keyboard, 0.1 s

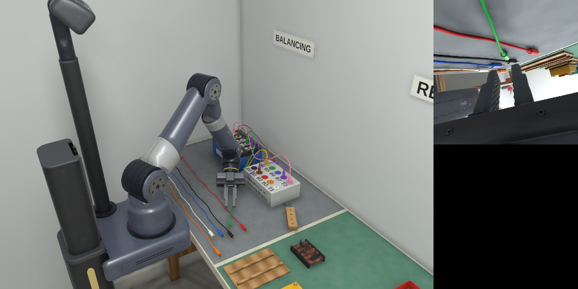R 11 916 1162, -6 57 -82, 100 1 -7, 18. Base. Camera 966, -2 49 87, 100 4 0

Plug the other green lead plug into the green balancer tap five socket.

> a1 f6 s15 q1
